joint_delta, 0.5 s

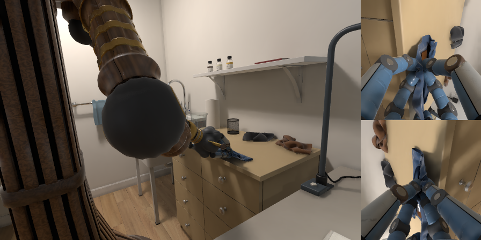R joints -85 -47 32 122 -33 -59 -56, 541 -215 197, 83 0 -55, -39 71 -59, 0, tips 0 -10 183, 12 3 185, 0 9 183, -13 -2 184. L joints 16 56 -130 108 -8 -98 -16, 540 -55 194, 83 0 -55, 39 71 59, 8, tips 0 14 177, 14 0 176, 0 -13 176, -13 0 176. Torso joints 464. Base. Camera 0 -781 494, 48 86 -18, 86 -50 -7

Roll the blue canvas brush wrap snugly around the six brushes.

R451505615543723423360500t500516491i476497488m501479490r522503488 L536535567539631554430498t500501500i499500500m500501500r502500500 T499
